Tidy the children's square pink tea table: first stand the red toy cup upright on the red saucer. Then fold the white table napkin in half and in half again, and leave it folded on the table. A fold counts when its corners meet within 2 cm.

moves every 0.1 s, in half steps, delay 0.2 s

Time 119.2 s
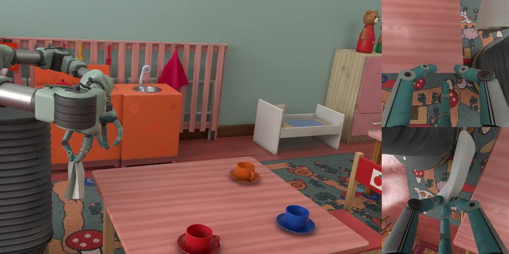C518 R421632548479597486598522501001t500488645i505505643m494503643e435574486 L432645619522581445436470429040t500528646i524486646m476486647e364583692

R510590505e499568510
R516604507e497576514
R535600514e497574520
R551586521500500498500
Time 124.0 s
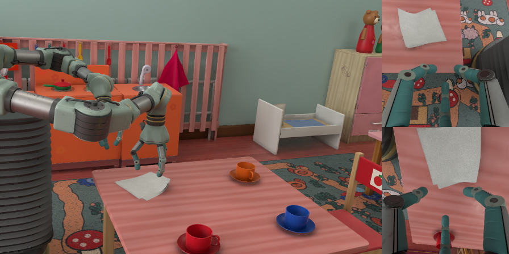C518 R476641566500600498600500502079t500452647i541524647m459524647e440588507 L432644619522581445436470429040t500528646i524486646m476486647e364583693

hold
hold
hold
hold
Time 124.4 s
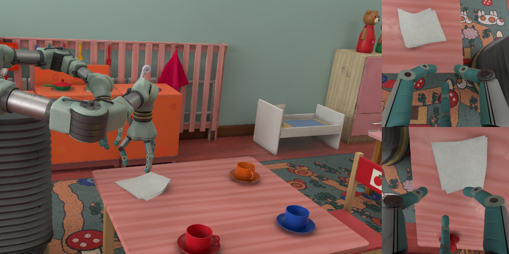C518 R468639567500600500600500502079t500452647i541524647m459524647e439587503 L432645619522581445436470429040t500528646i524486646m476486647e364583692

R511508519502510498500
R524518541502522498500
R540528566504534496500
R546534580506542496500
R553536587506544494500
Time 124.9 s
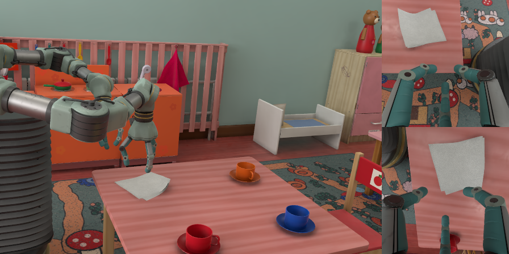C518 R470640569501600501600499497079t500452647i541524647m459524647e439587505 L432644619522581446436470429040t500528646i524486646m476486647e364583692

R553538589508546492500
R551540585506546492500
R546542578506542492500
R539548560504530494500
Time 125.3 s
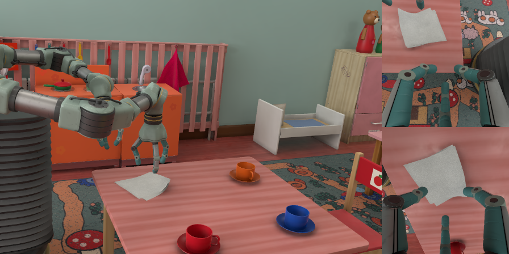C518 R478645582503600503597498474079t500452647i541524647m459524647e440589520 L432645619522581446436470429040t500528646i524486646m476486647e364583692

R530554542504518496500
R525554527
R523548519
R525536517
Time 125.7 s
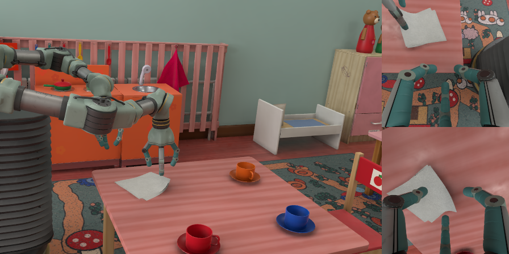C518 R485653593507600504590496456079t500452647i541524647m459524647e439592534 L432645619522581445436470429040t500528646i524486646m476486647e364583692

R527528519
R527522519
R525522517
R521522513
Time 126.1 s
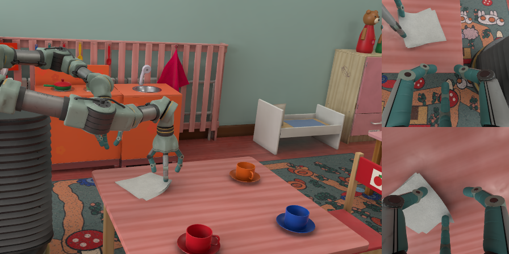C518 R489659596507600505589496455079t500452647i541524647m459524647e436595543 L432645619522581445436470429040t500528646i524486646m476486647e364583693

R512522507
R506516504e468482578
R500510500
hold
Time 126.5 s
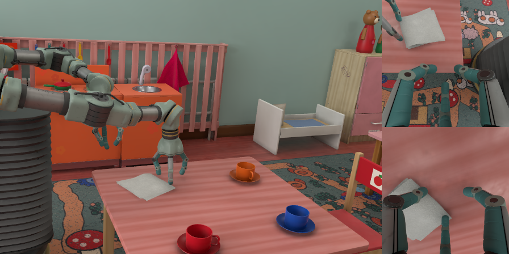C518 R494663599507600505589496455079t500452647i541524647m459524647e432593556 L432645619522581445436470429040t500528646i524486646m476486647e364583693

hold
hold
hold
R492482496e520504461
